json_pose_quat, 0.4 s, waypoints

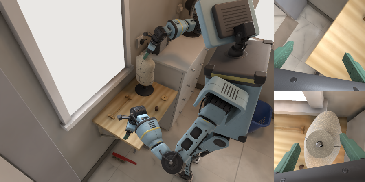R 598 -93 1099, 43 12 -90, 27 -96 0, 84. L 431 418 891, 31 13 -94, 37 -93 -1, 106. Base. Camera 62 888 1865, 37 -59 -72, -85 -53 0
{"right": {"position": [0.598, -0.093, 1.099], "rotation": [0.033, -0.965, -0.132, -0.226], "gripper": 0.084}, "left": {"position": [0.431, 0.418, 0.891], "rotation": [0.035, -0.968, -0.187, -0.165], "gripper": 0.106}, "base": [0.000, 0.000, 0.000]}

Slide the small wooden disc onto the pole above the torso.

{"right": {"position": [0.547, -0.118, 1.132], "rotation": [0.027, -0.970, -0.120, -0.210]}, "left": {"position": [0.430, 0.335, 0.871], "rotation": [0.012, -0.981, -0.089, -0.170], "gripper": 0.102}}
